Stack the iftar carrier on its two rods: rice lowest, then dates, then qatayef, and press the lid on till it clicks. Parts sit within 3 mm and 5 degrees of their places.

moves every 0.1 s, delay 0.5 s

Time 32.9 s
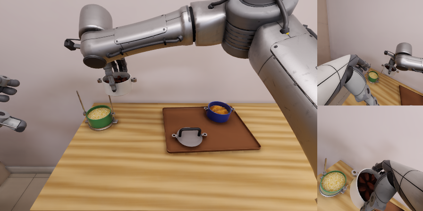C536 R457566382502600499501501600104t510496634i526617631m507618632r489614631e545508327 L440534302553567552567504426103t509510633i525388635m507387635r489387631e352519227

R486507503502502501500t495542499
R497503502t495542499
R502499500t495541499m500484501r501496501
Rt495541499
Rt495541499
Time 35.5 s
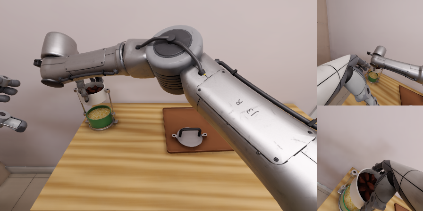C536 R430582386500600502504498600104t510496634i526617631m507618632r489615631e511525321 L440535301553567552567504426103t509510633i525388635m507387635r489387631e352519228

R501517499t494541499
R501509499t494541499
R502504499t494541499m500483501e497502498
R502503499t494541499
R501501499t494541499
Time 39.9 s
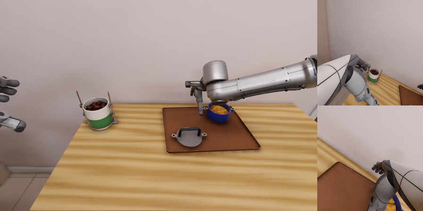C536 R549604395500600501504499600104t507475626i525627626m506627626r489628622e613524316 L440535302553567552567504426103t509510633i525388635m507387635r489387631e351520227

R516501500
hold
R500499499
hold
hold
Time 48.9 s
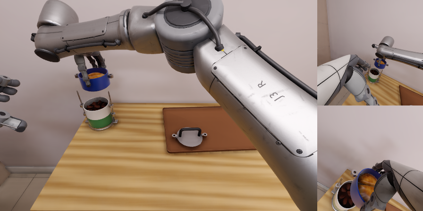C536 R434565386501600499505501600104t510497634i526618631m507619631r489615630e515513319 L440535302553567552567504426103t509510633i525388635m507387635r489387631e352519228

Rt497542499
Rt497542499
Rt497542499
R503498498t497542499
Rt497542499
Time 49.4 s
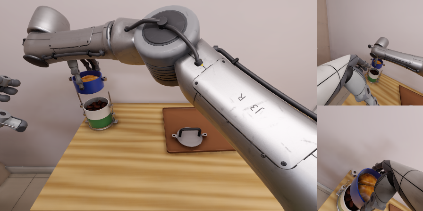C536 R429568386501600500505500600104t510497634i526618631m507619631r489615630e507518316 L441534302553567552567504426103t509510633i525388635m507387635r489387631e352519228

Rt496542499
Rt496542499
Rt496542499
R502502499t496542499i498480505
R502508499t496542499
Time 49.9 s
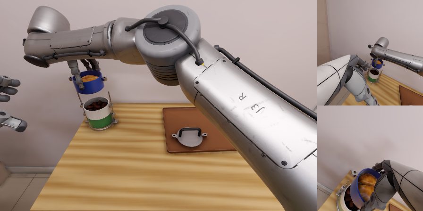C536 R429568386501600500505500600104t510497634i526618631m507619631r489615630e507518316 L441535302553567552567504426103t509510633i525388635m507387635r489387631e352519228

R503516499t496542499
R502523498501500501500t496542499e502509505
R502523498t496542499e501509504
R502518499t496542499e499509502
R502512499t496542499
R501510498t496542499
R501511498t496542499
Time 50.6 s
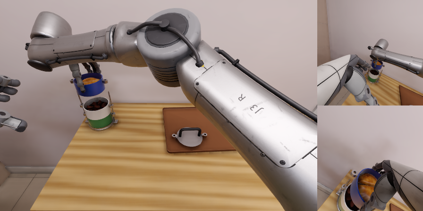C536 R429572386501600500504500600104t510497634i526618631m507619631r489615630e508519318 L441535302553567552567504426103t509510633i525388635m507387635r489387631e352519228

R502515499t496542499
R501516498t496542499
R501511499t496542499
R501506499t496542499
R501503498t496542499
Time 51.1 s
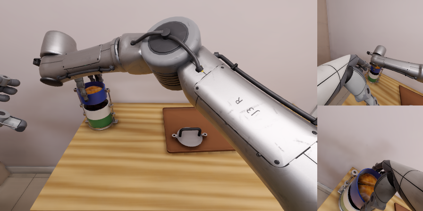C536 R429581386501600501505499600104t510497634i526618631m507619631r489615630e509522319 L440534302553567552567504426103t509510633i525388635m507387635r489387631e352519228

R501501498t496542499
Rt496542499
Rt496542499
Rt496542499
Rt496542499
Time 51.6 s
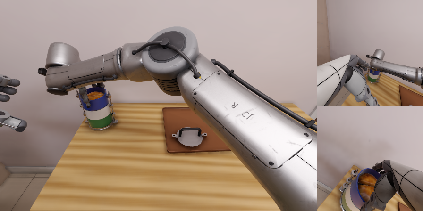C536 R429589386501600501505499600104t510497634i526618631m507619631r489615630e509526321 L440534302553567552567504426103t509510633i525388635m507387635r489387631e352519227

R501500498t497521501i499490503m500492501r501496501
Rt500499500i500500501m500500501r500499500
R501499498i500501500m500501500r500501500
R501498499i500500499m500501499r500501499
Rt500501500i500499499r500501499
R501497498t500500501i500500499m500501498r500501499
R502496499t499496499i500505496m500505496r501505497
R502496499t498487495i499510494m500510493r501506495
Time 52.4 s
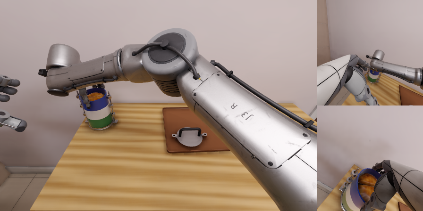C536 R429589386501600501505499600104t509494633i526621630m507620632r489616630e509527321 L440534302553567552567504426103t509510633i525388635m507387635r489387631e352519228

Rt497479490i499512492m500511492r500510493
Rt498484492i499508495m500506496r499507496
Rt499493496i500503498m500501500r499504498
Rt500501500i500499501m500497502
Rm500497503
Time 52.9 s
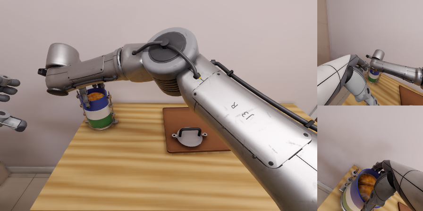C536 R429588386501600501505499600104t509490633i526623627m507624628r489620628e509526321 L440534302553567552567504426103t509510633i525388635m507387635r489387631e352519228

Ri500498502m500497502
R501497499i500498502m500497502 L501497499
R501492499i500497502e496494498 L501492499e499495499
R501485498i500497502e496486498 L502485499e499487499
R502478498i500497502e497482499 L502479498e499482499
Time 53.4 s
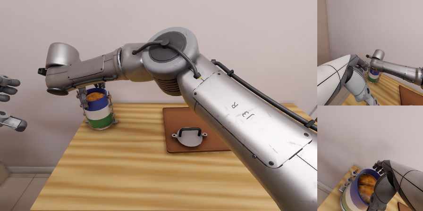C536 R429588386501600501505499600104t507476626i525632622m507630624r489628622e509526321 L440534302553567552567504426103t509510633i525388635m507387635r489387631e352519228

R502473498e497481499 L502474498e500481500
R502474499e497482499 L501474499e499481500
R501478499e496483499 L501478499e499482500
R501479499e496483499 L501480499e499482499
R501478499e497483499 L501479499e499482499
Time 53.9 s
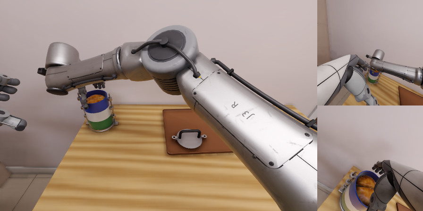C536 R429588386501600501505499600104t507476626i525628625m507627626r489628622e509526320 L441534302553567552567504426103t509510633i525388635m507387635r489387631e353520228

R502478499e497482499 L501478499e499481500
R502478499e497481499 L502477499e499480500
R502477499e497481499 L502478499e499480499
R501478498e497483499 L501479499e499482499
R501478498e497483499 L501479499e499482499
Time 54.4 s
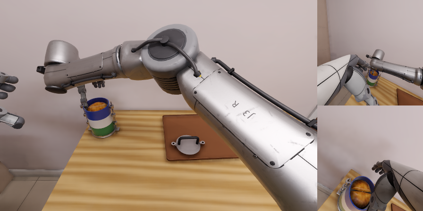C536 R429587386501600501505499600104t507476626i525627626m507627626r489628622e509526320 L440533301553567552567504426103t509510633i525388635m507387635r489387631e353520228

R501480499e496483499 L502480498e499482500
R502484499e497485500 L502484498e498483499
R502491499e497492500 L502491499e498490499
L501497499
hold
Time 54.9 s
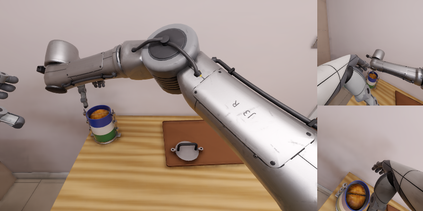C536 R429586386501600501505499600104t507476626i525627626m507627626r489628622e509526320 L440533302553567552567504426103t509510633i525388635m507387635r489387631e353520228

hold
hold
R513503494503499500500t500501500
R526509491507499500500t501505502i500496503m500496503r500496503
R540516488508499500500t501508503i500493505m500493505r500492505
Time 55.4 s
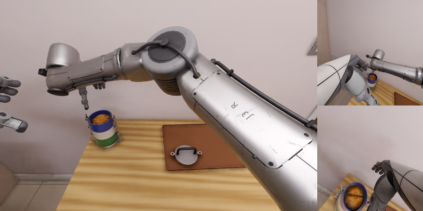C536 R429589386501600501505499600104t507476626i525627626m507627626r489628622e509526321 L440535302553567552567504426103t509510633i525388635m507387635r489387631e352519228

R547520485508499500500t501510505i500490506m500490506r500490507e542486514
R551523483508499500500t501509505i500489506m500489506r500489506e542490513
R552523483509499500500i500489505m500489504r500489504e540494511
R552524483508499500500t500501500i500489503m500489502r500489502e538499510
R552524484508499500500t500498499i500490502m500490501r500490501e536505510
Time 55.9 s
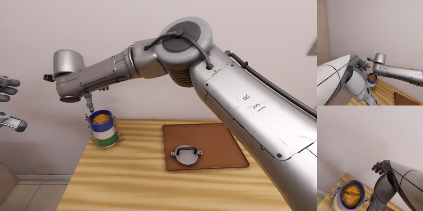C536 R436591384501600508504492600104t507479627i525625627m507625628r489626624e516522323 L441534301554567552567504426103t509510633i525388635m507387635r489387631e353519228

R553524484508499500500t500501500i500492500m500490500r500490500e534508509
R553524484509499500500t501505502i500492500m500490500r500490500e532511508
R552523484509499500500t501509502i500491500m500490500r500489500e530514507
R552524484509500499500t501510501i500490500m500489500r500489500e537525510
R553525484509500499500t502510500i500489500m500489500r500489500e541536510
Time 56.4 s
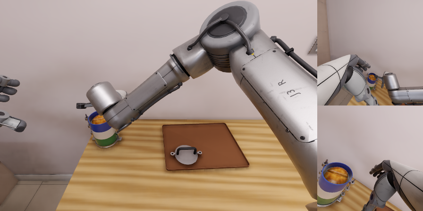C536 R461603377500597524501476597103t509489632i525607635m507608635r489608631e538517330 L440534301554567552567504426103t509510633i525388635m507387635r489387631e352520227

R553525484509499500500t502510500i500489500m500489500r500489500e551548508
R553525484509499500500t502510500i500489500m500489500r500489500e554555503
R553525484509500500500t502511500i500489500m500490500r500494500e556555498
R552525484509499500500t502511500i500495500m500495500r500495500e556556490
R552525485510499500500t502511500i500495500m500497500r500496500e558556483
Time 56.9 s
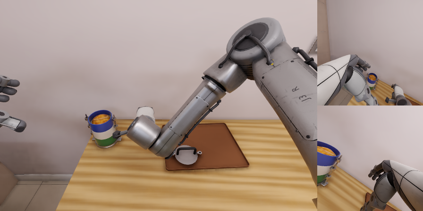C536 R488615369499592540500460592078t510498634i525593636m507591635r489591631e557524334 L440535302554567552567504426103t509510633i525388635m507387635r489387631e352520227

R552525485510499500500t502511501r500497500e559555475
R549524486510500500500t501506501i500499500m500500501e555551470
R540520488510500500500t500510499i500493499m500496500e545541471
R530515491509499500500t500501500i500499500m500499500e532531475
R517508495506499500500t500503500i500501500e517517485
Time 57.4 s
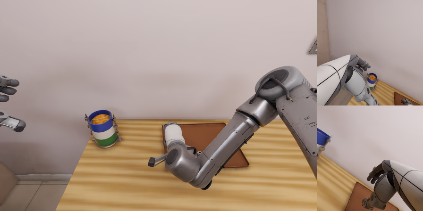C536 R514628361498584554498446584047t513514634i525578636m507577635r489579631e584550334 L440534301554567552567504426103t509510633i525388635m507387635r489387631e352520227

hold
hold
hold
hold
hold
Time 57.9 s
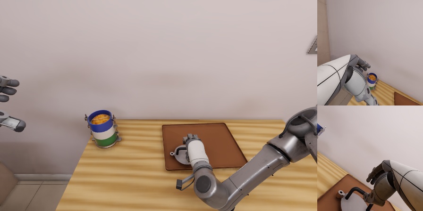C536 R534637356497574567497433574033t514525634i525573635m507575635r489576631e608573321 L440534302553567552567504426103t509510633i525388635m507387635r489387631e351520227

R500506505e502508496
R500513510501500500500e503516493
R500515511e501514495
R500513509
R500509506500500500500
R500505503
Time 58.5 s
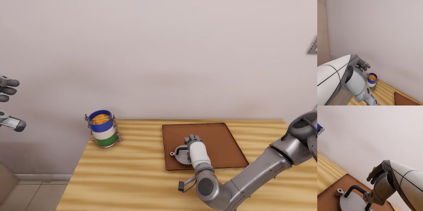C536 R534637356497574568497432573033t514526634i525576635m507575635r489576631e610574319 L440534302553567552567504426103t509510633i525388635m507387635r489387631e351520227

R501501501
R501500500
hold
hold
Rt500502500i500498500m500498500r500498500
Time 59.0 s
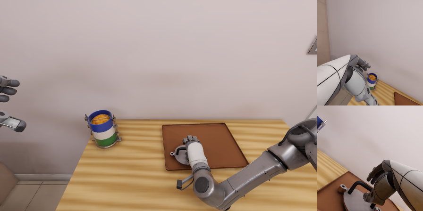C536 R534644361497573568497432573033t514526634i525576635m507576635r489576631e610580317 L440535302553567552567504426103t509510633i525388635m507387635r489387631e351520227

Rt501505500i500495500m500495500r500495500
Rt501505500i500495500r500495500
Rt501505500i500495500m500495500r500495500
Rt501504500i500495500m500495500r500495500
Rt501504500i500495500m500495500r500495500
Rt501504500i500495500m500495500r500495500
Rt501504500i500494500m500495500r500495500
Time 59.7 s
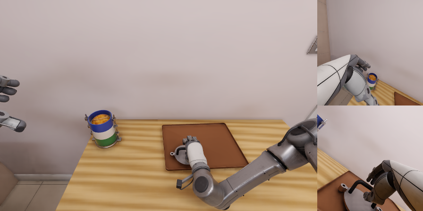C536 R534645361497573568497432573027t515529634i525573636m507572635r489573631e610580317 L440534302553567552567504426103t509510633i525388635m507387635r489387631e351520227

Rt501504500i500494500m500495500r500495500
Rt501504500i500494500m500495500r500495500
Rt500499500m500494500r500495500
Rt500505499i499497499m500499499r500499499
Rt501511496i499495497m500499498r500498499
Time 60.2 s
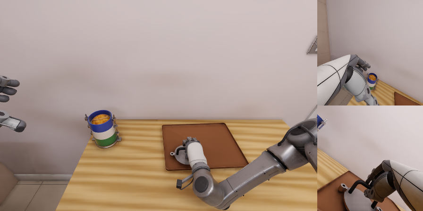C536 R534645361497573568497432573013t516535634i525565636m507565635r489565631e610580317 L440534302553567552567504426103t509510633i525388635m507387635r489387631e351520227

Rt502516495i499494497m499498498r500498499
Rt501514495m499497498r500498499
Rt501513496i499493497m500496498
Rt501513496
Rt501513497
Rt501513496i499493498
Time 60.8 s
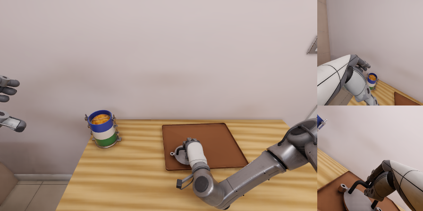C536 R534645361497573568497432573008t516537635i525561636m507561636r489561631e610580317 L440535302553567552567504426103t509510633i525388635m507387635r489387631e351520227

R500497499t501513496
R500495499t501513496
R500491499t501513496
R500485499t501513496r500499500
R501477499t501513496e503486502
R501471499t501513496e503481503
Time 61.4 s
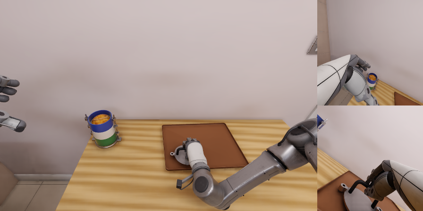C536 R534645361497573568496432573006t516538634i525560635m507561635r489561631e610580317 L440534302553567552567504426103t509510633i525388635m507387635r489387631e351520227

R500468499t501513496r500498499e505480502
R500470499t501513496e506483500
R500476499t501513496m499497499e504486500
R501484499t501513496e501489501
R501491499t501513496e500496500
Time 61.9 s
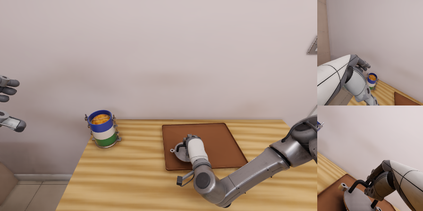C536 R534637361497573568497432573006t516538634i525560635m507561635r489562631e611577318 L440534302553567552567504426103t509510633i525388635m507387635r489387631e351520227

Rt501513496
Rt501513496
Rt501513496
R499498500t501513496
R489495502500501500500t501513496
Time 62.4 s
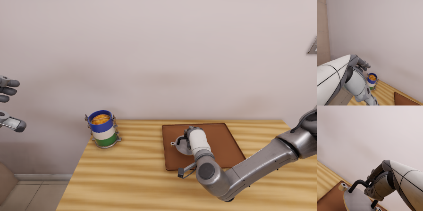C536 R534626361497573568497432573006t516538634i525560635m506561635r489561631e614568318 L440535302553567552567504426103t509510633i525388635m507387635r489387631e351520227

R477490505t501513496e479501514
R464485508t501513496e468499520
R454481510t501513496e460500522
R450479511500501500500t501513496e455500522
R449478511t501513496e454499520
R449478511500501500500t501513496i498492497e453496518
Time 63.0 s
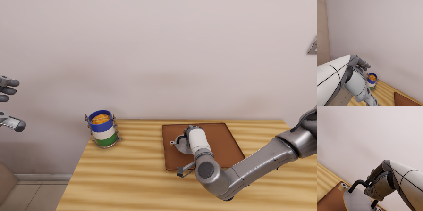C536 R532625362497573568497432573006t516538634i525560635m506561635r489561631e613569319 L440534302553567552567505426103t509510633i525388635m507387635r489387631e351520227

R450478511t500513496e453496515
R450478511500500500500t500513496e453495512
R450479511500500500500t500513496e454492510
R450478512500500500500t500513496e453490508
R450478512t500513496e453491505
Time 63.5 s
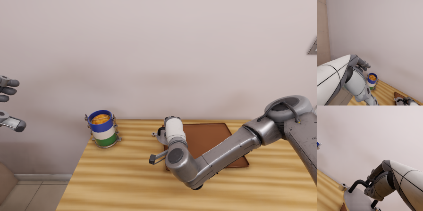C536 R509616368498573568498432573006t516538634i525560635m506561635r489561631e593569329 L440535302553567552567504426103t509510633i525388635m507387635r489387631e352520227

R450478511500501500500t500513496e452493502
R451478511t500513496e453491500
R450479511t500513496e453491497
R450479512t500513496r500499500e453490495
R450481512501500500500t500513496e450490492
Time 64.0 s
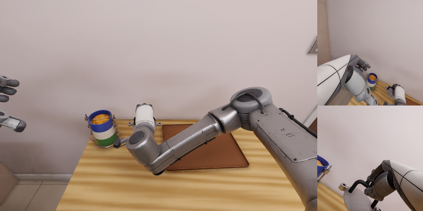C536 R482605375500574567498433574006t516538634i525560635m506561635r489561631e568565336 L440534301553567552567504426103t509510633i525388635m507387635r489387631e352520227

R450485512t500513496e449494489
R450491512500500501500t500513496r500498499e449497485
R455500511500500501500t500513496e454504482
R469510507t500513496e464508485
R484516504501500501500t500513496r500499500e479507489
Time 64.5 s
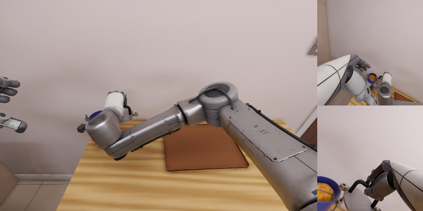C536 R455596381502575567499433575006t516538634i525560635m506561635r489561631e542561335 L440535302553567552567504426103t509510633i525388635m507387635r489387631e352520227

R495511502t500513495e491503494
R501502500t500513495e497501498
Rt500513496r500498499e498501500
Rt499513496
R501498500t499513496
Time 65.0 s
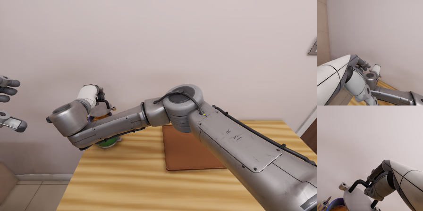C536 R432594387503575566500434575006t516538634i525560635m506561635r489561631e519560328 L440535302553567552567504426103t509510633i525388635m507387635r489387631e353519228

R501499499t499513496r500499500
R501503499501500499500t499513496e497499497
R501506498502500498500t499513496e493498497
R501508498t499513496r500498499e493498497
R501509499t499513496e497500497
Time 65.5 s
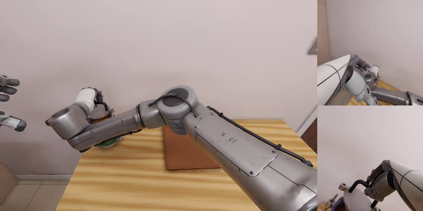C536 R430597388503575566501434575006t516538634i525560635m506561635r489561631e516560327 L440534301553567552567504426103t509510633i525388635m507387635r489387631e352519227

R502507500t499513496i499493498e497502498
R502508498t499513495r500499500e497506498
R502507498t499513495e498506498
R501505499t499513496e497504497
R501504499t499513496r500498499
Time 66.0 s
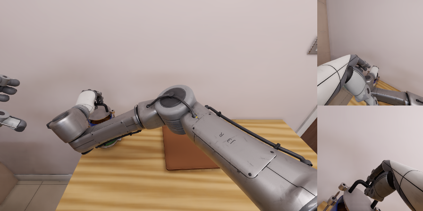C536 R430599388504573568499432574006t516538634i525560635m506561635r489561631e515559326 L440534301553567552567504426103t509510633i525388635m507387635r489387631e352519227

R501502498t499513496
Rt499513496
R501499499t499513496
Rt499513496r500499500
Rt499513496
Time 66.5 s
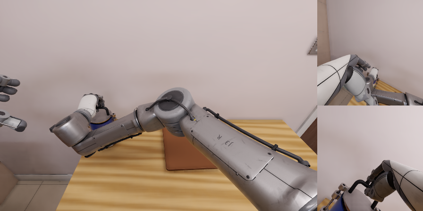C536 R430605388504574568499432574006t516538634i525560636m506561635r489561631e514561326 L440535301553567552567504426103t509510633i525388635m507387635r489387631e352519227

Rt499510497i499494498m500498499
Rt500503499i500498499m500499500r500499500
R501498499t500499500i500501500m500501500r500500499
R501497499r500501500
R501497499499500500500i500501500m500501500r500502500
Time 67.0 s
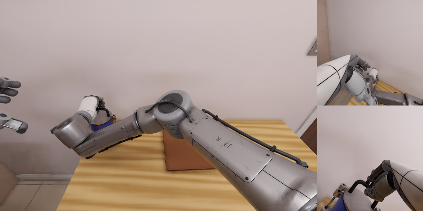C536 R430606388504573568499432574006t516538634i525560636m506561635r489561631e514562326 L440535301553567552567504426103t509510633i525388635m507387635r489387631e352520227

R501498500493500500500t500500499i500501500m500502500r500502500
R501498501487500501500t500498500i500503500m500504500r500504500
R500498501484500502500t499494500i500508500m500508500r500508500e501486502
R500499501483501501500t498490500i500511500m500510500r500511500e498479500
R501499501483501501500i500511500m500510500r500510500e497479500
R500499501483501501500t499496500e497483498
